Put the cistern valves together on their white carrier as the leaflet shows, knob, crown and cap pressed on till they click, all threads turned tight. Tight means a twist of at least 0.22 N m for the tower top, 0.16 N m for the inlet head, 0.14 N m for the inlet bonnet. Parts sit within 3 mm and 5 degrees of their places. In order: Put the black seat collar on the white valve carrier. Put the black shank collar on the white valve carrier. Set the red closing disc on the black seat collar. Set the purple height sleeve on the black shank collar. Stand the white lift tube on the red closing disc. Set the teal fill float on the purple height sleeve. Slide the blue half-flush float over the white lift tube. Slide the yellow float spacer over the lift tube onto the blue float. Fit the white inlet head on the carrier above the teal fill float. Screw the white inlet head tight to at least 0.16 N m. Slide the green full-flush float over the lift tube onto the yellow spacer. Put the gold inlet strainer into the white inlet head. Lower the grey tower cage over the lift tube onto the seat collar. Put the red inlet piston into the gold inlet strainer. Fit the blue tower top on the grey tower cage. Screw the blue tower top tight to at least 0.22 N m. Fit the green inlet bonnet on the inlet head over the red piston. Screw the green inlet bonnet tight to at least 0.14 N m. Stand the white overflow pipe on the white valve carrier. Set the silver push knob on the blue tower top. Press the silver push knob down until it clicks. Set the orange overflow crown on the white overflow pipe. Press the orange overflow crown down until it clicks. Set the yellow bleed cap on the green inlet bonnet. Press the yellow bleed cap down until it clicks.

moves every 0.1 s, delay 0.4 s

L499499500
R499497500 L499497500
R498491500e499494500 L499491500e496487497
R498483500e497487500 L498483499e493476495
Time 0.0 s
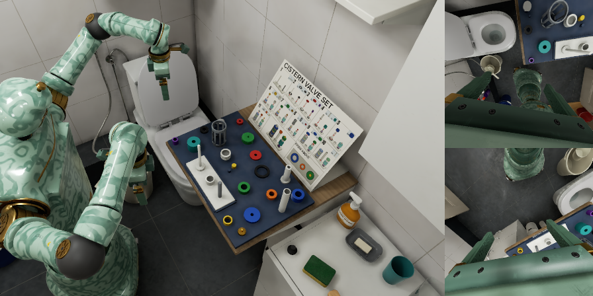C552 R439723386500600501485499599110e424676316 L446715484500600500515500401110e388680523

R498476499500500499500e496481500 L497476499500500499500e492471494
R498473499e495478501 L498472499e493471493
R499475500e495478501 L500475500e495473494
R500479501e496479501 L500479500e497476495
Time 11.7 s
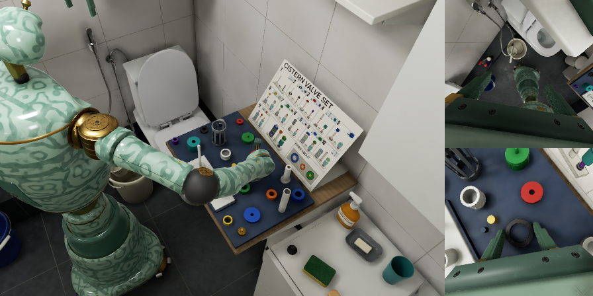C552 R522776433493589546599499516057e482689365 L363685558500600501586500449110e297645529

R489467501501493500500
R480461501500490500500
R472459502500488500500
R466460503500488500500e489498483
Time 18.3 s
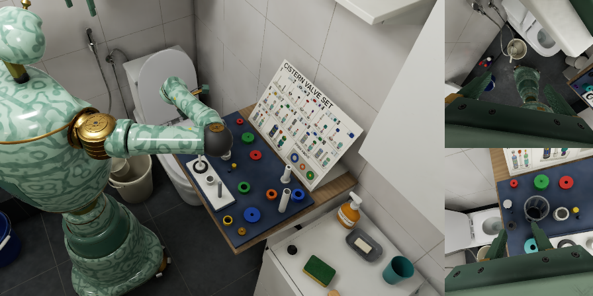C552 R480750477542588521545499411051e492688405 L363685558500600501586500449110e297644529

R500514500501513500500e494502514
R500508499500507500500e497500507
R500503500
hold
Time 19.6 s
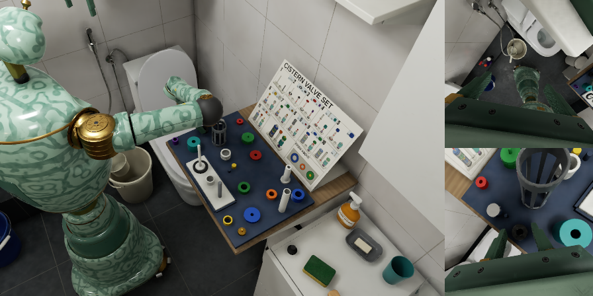C552 R481772485547588491482499402051e485692433 L363685558500600501586500449110e297645529

hold
R500501499500500500496
hold
hold
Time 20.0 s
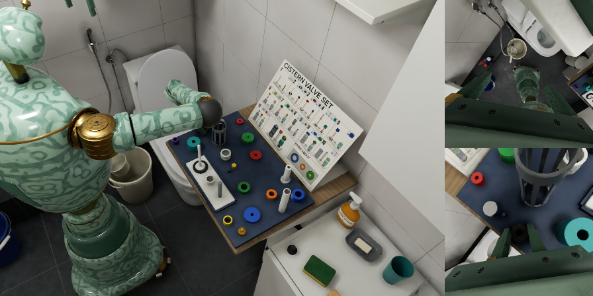C552 R481775485547588491482500402034e485694434 L363685558500600501586500449110e297645529

hold
R500500499
R500493499500499500500
R500483499500497500500
R501469497500488500500
R501460493500479500500
R503456486500474500500
R504457480499472500500
R506463473499472500500
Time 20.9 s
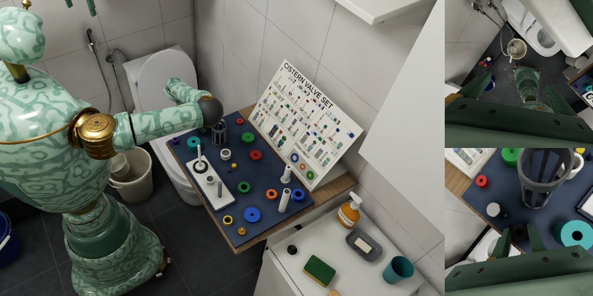C552 R481771485547588493486500401034e485692433 L363685558500600501586500449110e297645529

R507468468500473500500
R508472463500473500500
R508477460499473500500
R508481458499472500500
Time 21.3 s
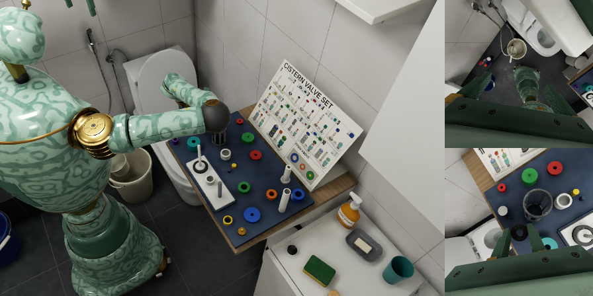C552 R482753479546588511524499403034e490681417 L363685558500600501586500449110e297645529

R508486457500473500500
R509489456500473499500
R510492455500472499500e454535434
R510495454500472500500e450532443
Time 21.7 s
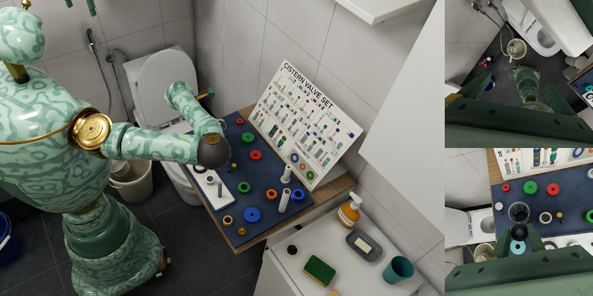C552 R484742463537588528560500420034e490681386 L363685558500600501586500449110e297645529

R509498455500473500500e453523457
R509501454499472500500e458512466
R509504454499472500500e465505475
R509507455499472500500
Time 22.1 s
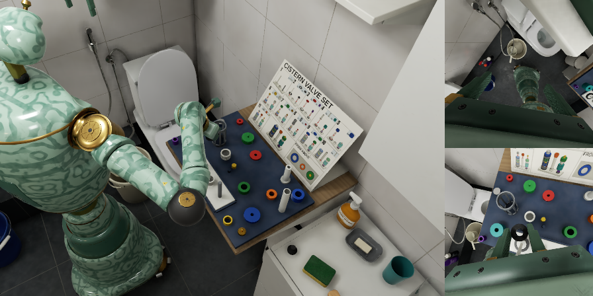C552 R488738445524588541587500450034e474694354 L363685558500600501586500449110e297645529

R509510456499472499500
R509514458500472499500
R507518464500474500500e495492496
R505518476499480500500
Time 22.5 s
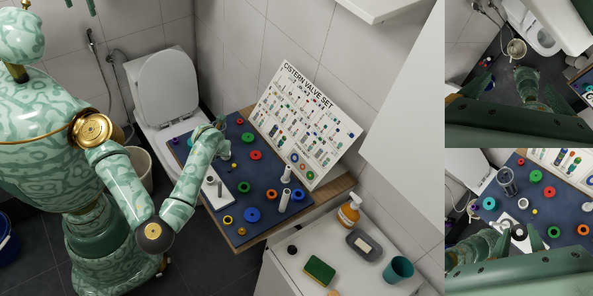C552 R491738428508588547599500483034e456701338 L363685558500600501586500449110e297645529

R503515488499487500500
R501510495499493499500
hold
hold
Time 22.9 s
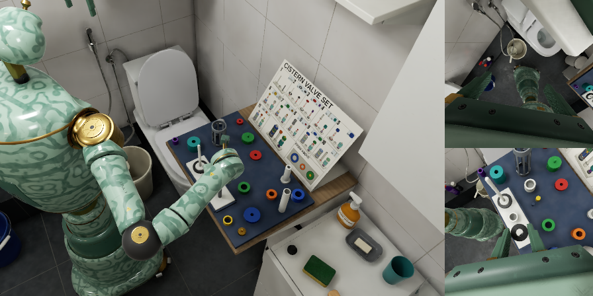C552 R494744410490588547598499522034e449698334 L363685558500600501586500449110e297645529

hold
R499501500
R499503500500500501500
R499504500
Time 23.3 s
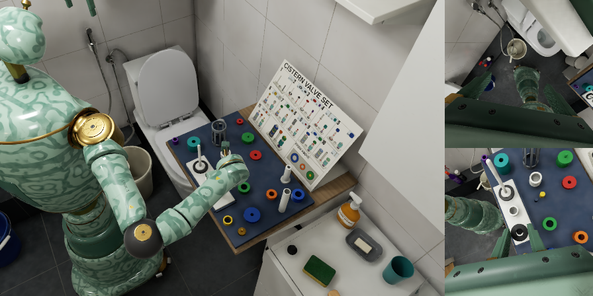C552 R494748407485588544594499533034e450697334 L363685558500600501586500449110e297645529

R500505500
R500507500
R500509500
R500515500
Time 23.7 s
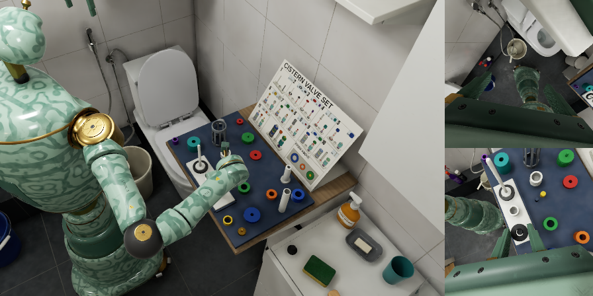C552 R494749407484588544594500533034e450697334 L363685558500600501586500449110e297645529

R500521500e499509501
R500528500
R500532499
R500531499
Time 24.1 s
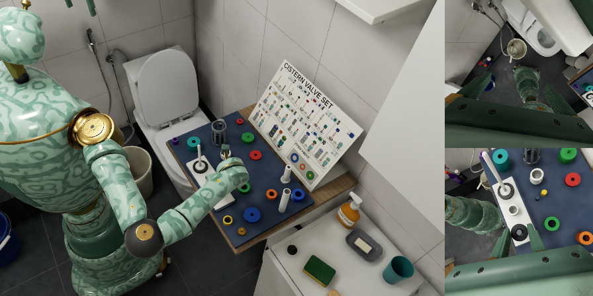C552 R494753407484588544594500534034e450697334 L363685558500600501586500449110e297645529

R500527500e501511503
R500520500e500509502
R500513499
R499506499
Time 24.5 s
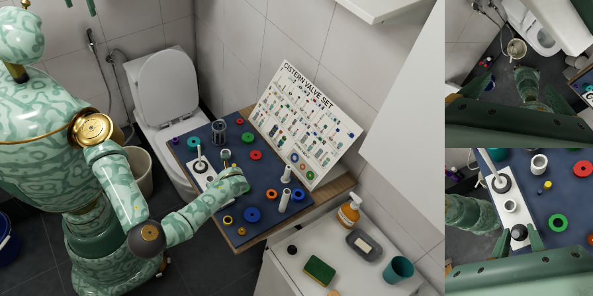C552 R494765407484588544594500534034e451700335 L363685558500600501586500449110e297644529

hold
hold
hold
R500500500500500500511
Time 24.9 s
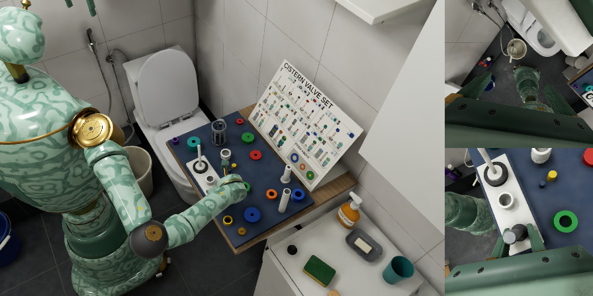C552 R494773407484588544594500534034e452703337 L363685558500600501586500449110e297644529

hold
R500500500
hold
R500494500
R500485500
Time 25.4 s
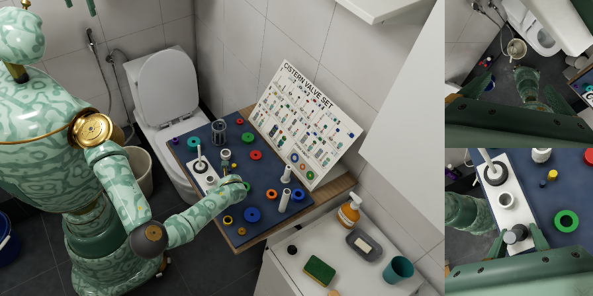C552 R494773407484588544594500534045e452704337 L363685558500600501586500449110e297645529

R500472500
R499459500e496489495
R501455503e500490498
R506460509500498500500e509489503
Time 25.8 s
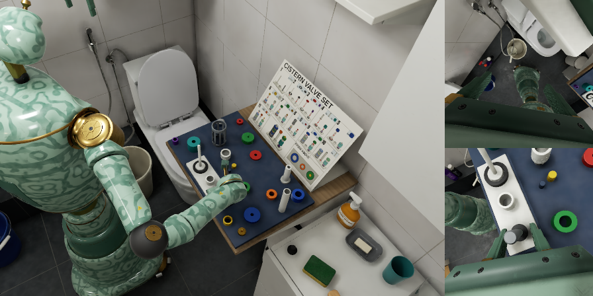C552 R494771407484588544594500534045e452703336 L363685558500600501586500449110e297645529

R513470519500497500504e523491513
R522483531500496500500e534493522
R528496539500496500505e541495531
R531505543500496500500e543492537
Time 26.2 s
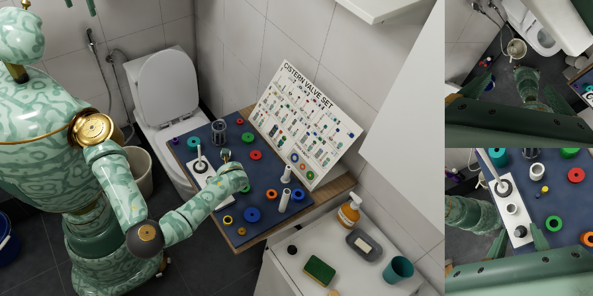C552 R495755408485588544594500534045e451699335 L363685558500600501586500449110e297645529

R531512544501496500505e541492542
R531517543501496500500
R530520542500497499500
R529523541500497499500
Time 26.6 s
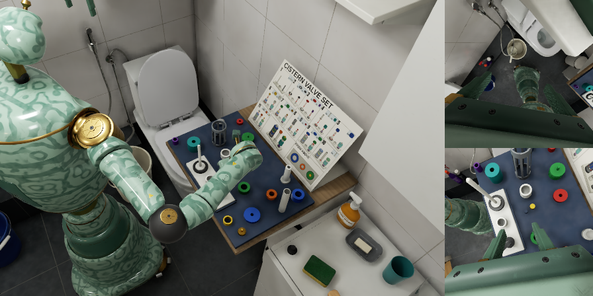C552 R505750421482588543592500539054e464696343 L363685558500600501586500449110e297645529

R528526539500496499500
R527529536501496499500e521497561
R522528529501497499500e514507552
R514524519
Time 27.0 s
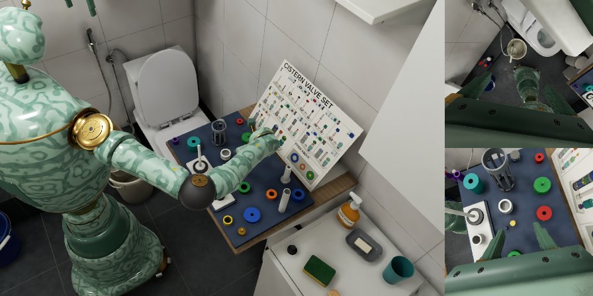C552 R516756436479588542590501544059e480690362 L363685558500600501586500449110e297645529

R507515509500499499500
hold
R501502499
hold
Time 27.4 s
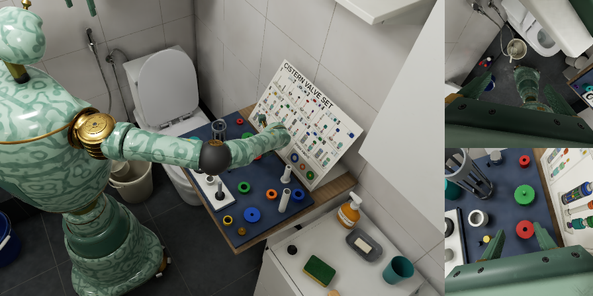C552 R528767451477588541587500549059e490688387 L363685558500600501586500449110e297645529

hold
R500506500
R500512499
R500513499
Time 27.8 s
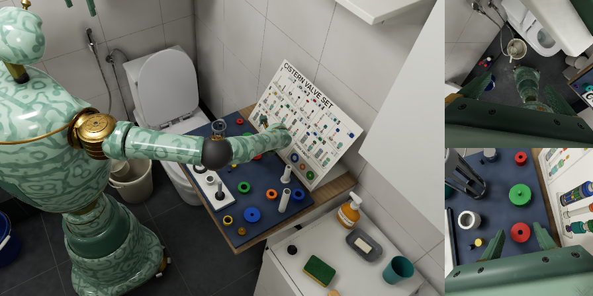C552 R530771453477589540587500550059e491690392 L363685558500600501586500449110e297645529

R500509499
R500504500
hold
hold
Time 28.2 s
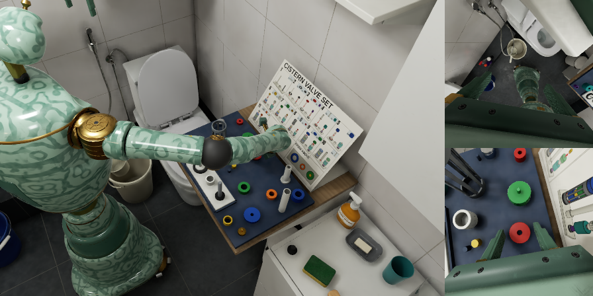C552 R530774453477589540587500550059e491691393 L363685558500600501586500449110e297645529

R499500500500500500482
hold
hold
hold
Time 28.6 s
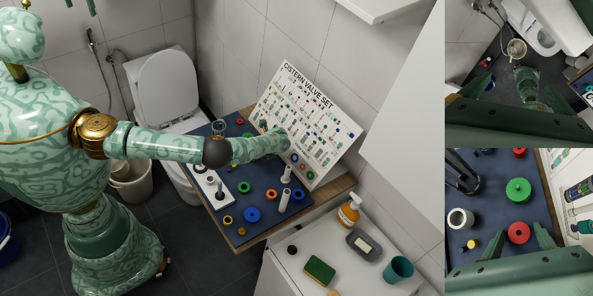C552 R530776453477589540587500550059e491692394 L363685558500600501586500449110e297645529

R500498499
R500492499500500500496
R499483499
R492473497500498500500
R482466494500495500500
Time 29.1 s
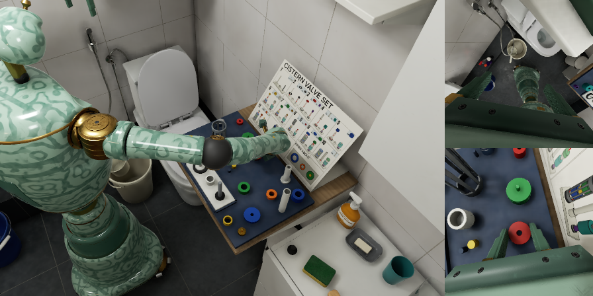C552 R530776453477589540587500550044e491692394 L363685558500600501586500449110e297645529

R472463491500493500500
R464463489500492500500
R459466487500492501500
R457468486500492501500
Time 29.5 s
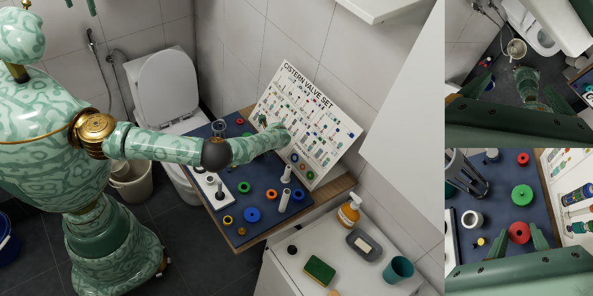C552 R528768452477589540586499551044e491689390 L363685558500600501586500449110e297645529

R455470486500491501500
R453472485500491501500
R453475485499492501500
R453476485499492501500
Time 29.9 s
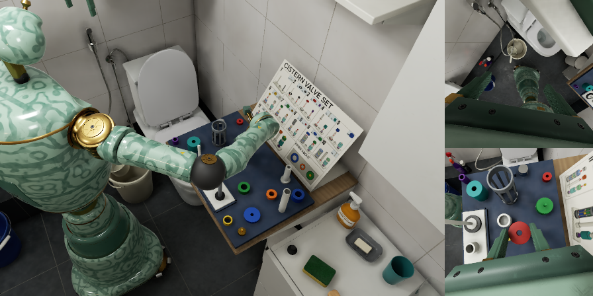C552 R515755449474589538581499559044e486686374 L363685558500600501586500449110e297645529

R453479485500492501500e486510481
R456484486500492501500e487511483
R466493489500494501500
R477500493500496501500
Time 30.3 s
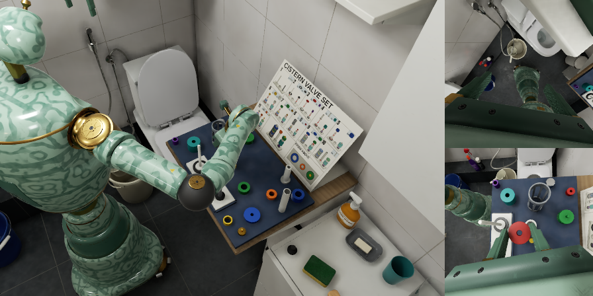C552 R493742443469589534573499569044e480689361 L363685558500600501586500449110e297645529

R489502496
R496501498499499501500
hold
hold
